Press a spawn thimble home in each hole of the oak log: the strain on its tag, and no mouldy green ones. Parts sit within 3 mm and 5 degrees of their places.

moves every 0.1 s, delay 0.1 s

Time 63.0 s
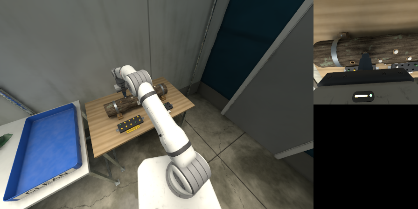C548 R430659417500600500586500551000e480569345

R500505499
R500509500
R500512500
R500513500
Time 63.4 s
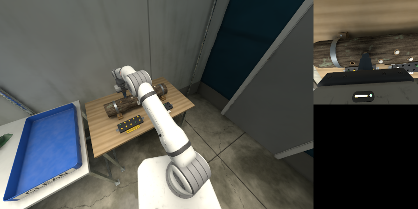C548 R430661417500600500586500551000e480570346

R500516500
R500519500
R500520500
hold
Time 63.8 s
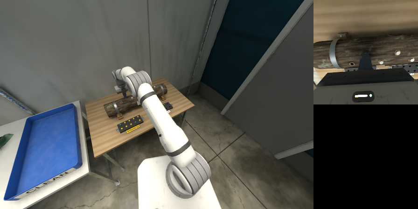C548 R429662418500600501586500551000e479571347

hold
R500509500
R502497500499500499523
R515489497
R531483494
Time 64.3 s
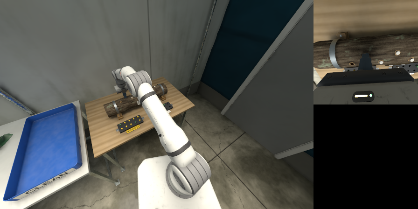C548 R430661416501600500586500551000e480570345

R544486492
R549496492
R551503491
R552506490500500500500
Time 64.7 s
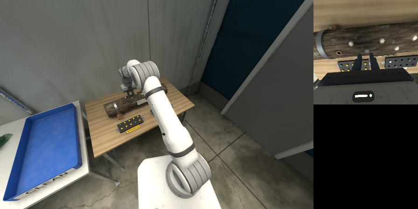C548 R447657414500600500586500551023e490557342

R552511490
R550515491
R548520491
R546524491
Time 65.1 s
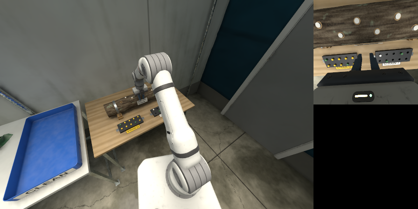C548 R469661410500600500586500551023e500549341

R542530492
R537534494
R527535495
R517532497
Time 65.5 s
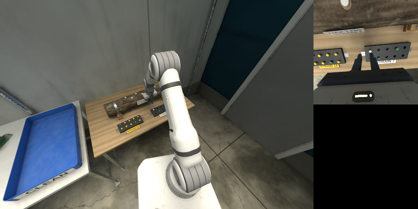C548 R487674407500600500586500551023e508549344

R508525498
R503518499
R501510500
R500505500
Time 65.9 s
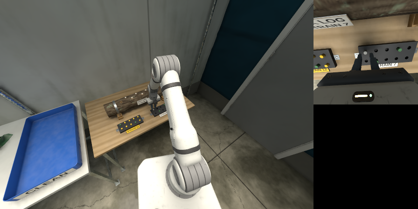C548 R492685406500600500586500551023e509555349

hold
hold
hold
R499508500
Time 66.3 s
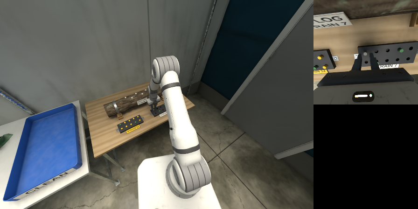C548 R492686406500600500586500551023e509556350

R499515500
R499514499500499500500
R500506499500499500486
R500502499
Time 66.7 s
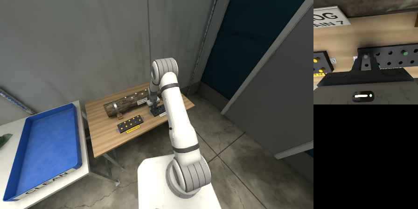C548 R492691405500600500585500552023e508558351

R500501500500501500500
hold
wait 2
R500499500500500500497
R500495500
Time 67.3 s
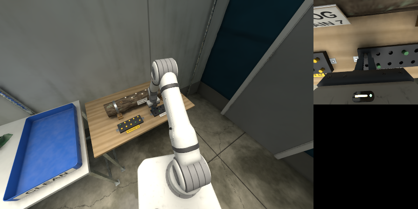C548 R492692405500600500586500551011e508559352

R500489500
R499479500
R497468500
R489459499
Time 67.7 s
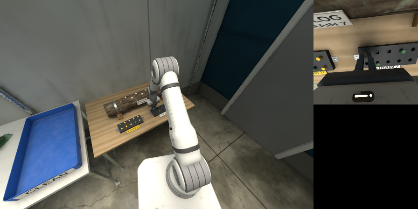C548 R492687405500600500586500551011e508556350

R480455499
R470457499
R463461498
R458467498
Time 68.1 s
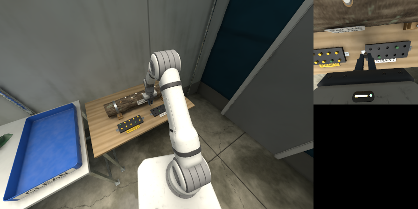C548 R483669405500600500586500551011e506547342

R455472498
R452477499
R450481498
R449485498
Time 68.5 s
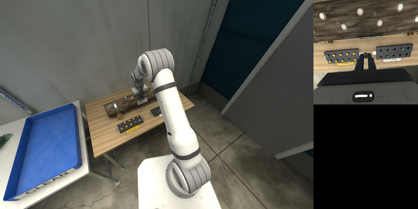C548 R462655404501600500586499551011e496545336

R448488498
R447492498
R448494499
R454498499
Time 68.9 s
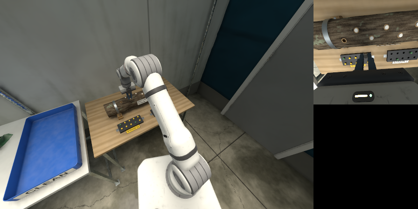C548 R439650403501600500586499551011e485552335

R462502499
R474505500
R484507500
R493506501
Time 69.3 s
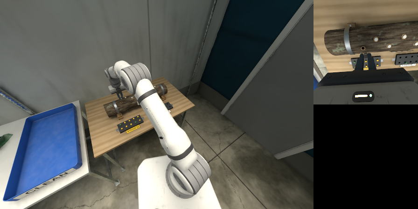C548 R425651403501600500586499551011e479558336

R497504501
R499502501
hold
hold
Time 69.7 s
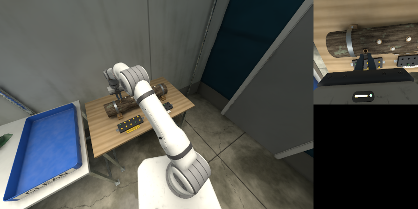C548 R423653403501600500586500551011e478560337

hold
R500506501
R500512501
R500515500
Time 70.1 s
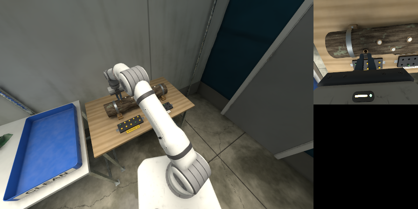C548 R423655404500600500586500551011e478561337

R501514500
R500511500
R500509500
R500506500
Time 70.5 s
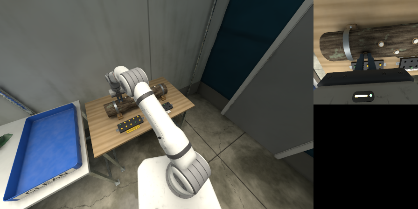C548 R423661404500600500586500551011e477563339

R500504500500500500509
R500502500
hold
hold
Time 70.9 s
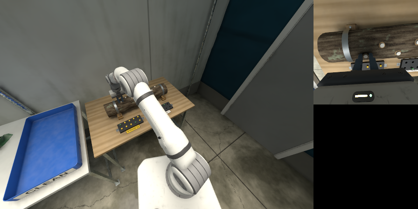C548 R423662404500600500586500551020e476564339

R500498499
R500493500
R500489500
R500491500
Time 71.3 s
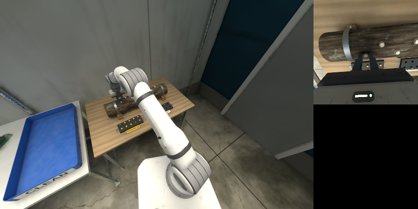C548 R423660404500600500586500551020e477563338

hold
hold
R500500500500500500480
hold
hold
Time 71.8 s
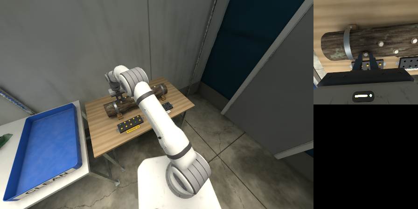C548 R423659404500600500586500551020e477563338

hold
hold
hold
hold
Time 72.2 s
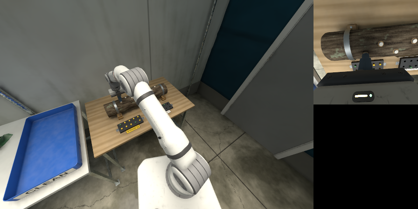C548 R423659404500600500586500551000e477563338

R500504500
R500509500
R500513500
R501513499
R501516499
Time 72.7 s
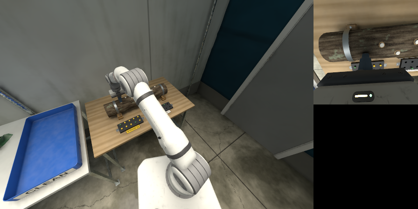C548 R423661404500600500586500551000e476564339

R501519500
R501520500
hold
hold
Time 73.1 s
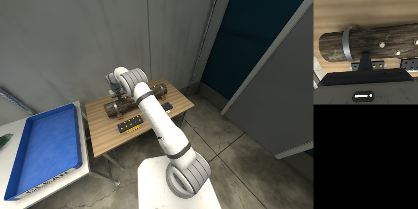C548 R422662405499600501586500551000e476564340

R502508499
R503495499499500499540
R507477497499500500540
R512460495500500500540
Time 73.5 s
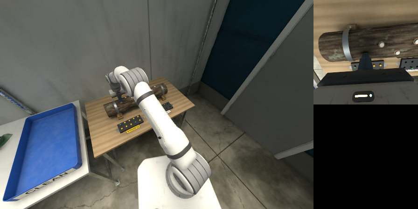C548 R424660403500600500586500551004e477563338

R520454492500500500540
R526457490500500500540
R529466489500500500540
R527476488500500500540
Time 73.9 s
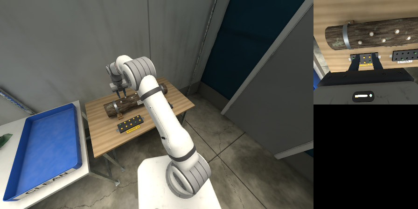C548 R434640399500600500586500551044e486547331

R521486491500500499540
R516491494500500499540
R510495496500500500540
R505498498499500500539
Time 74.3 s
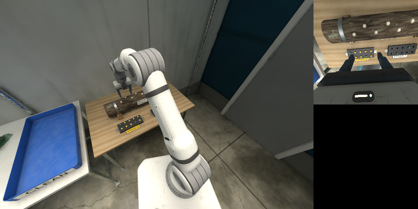C548 R441636397500600500586500551076e491541327

R502499499
hold
hold
hold
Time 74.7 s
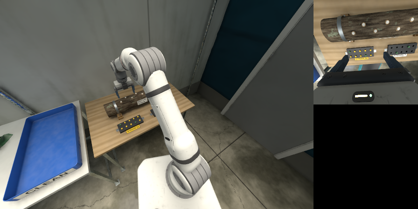C548 R442635396500600500586500551110e492540327

hold
hold
hold
hold
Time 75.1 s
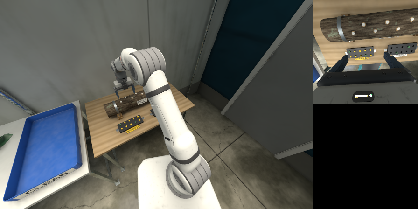C548 R442635396500600500586500551110e492540327

hold
hold
hold
hold
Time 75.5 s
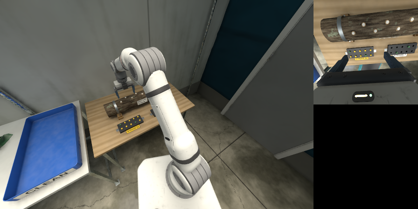C548 R442635396500600500586500551110e492540327

done
